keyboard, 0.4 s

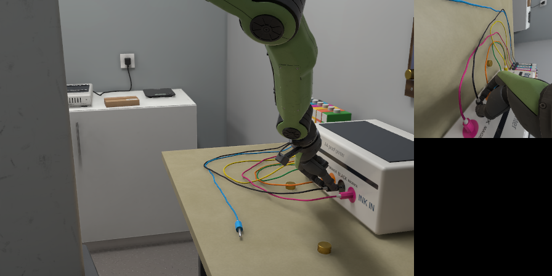R 285 398 969, 71 70 -7, -22 32 92, 2, tips 18 35 124, 20 60 126, 7 45 63, -10 43 56. Base. Camera 461, 0 28 96, 100 1 0

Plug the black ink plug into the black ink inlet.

> d8 w2 i1 x2 thumb 1 7 -4 index 2 -7 -6
